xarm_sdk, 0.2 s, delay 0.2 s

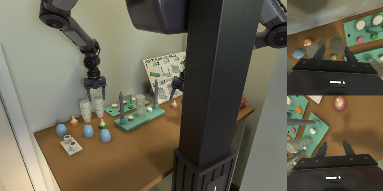R 279 -204 119, 25 15 -96, -55 -79 -27, 53. L 519 158 116, 0 -1 -100, -17 -98 1, 64. Base. Camera -421 393 556, 79 -45 -41, -49 -87 -1
right.set_servo_cartesian([278.8, -203.7, 119.4, -164.4, -6.8, -36.7])
right.set_gripper_position(413)
left.set_servo_cartesian([518.8, 158.5, 116.4, 179.6, -0.3, -9.9])
left.set_gripper_position(493)
base.move(0.0, 0.0, 0.0)

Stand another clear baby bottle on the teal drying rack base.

right.set_servo_cartesian([281.8, -209.4, 117.1, -164.0, -6.4, -36.6])
left.set_servo_cartesian([522.5, 152.4, 115.5, 180.0, 0.0, -9.9])
base.move(-0.3, 0.6, 0.0)
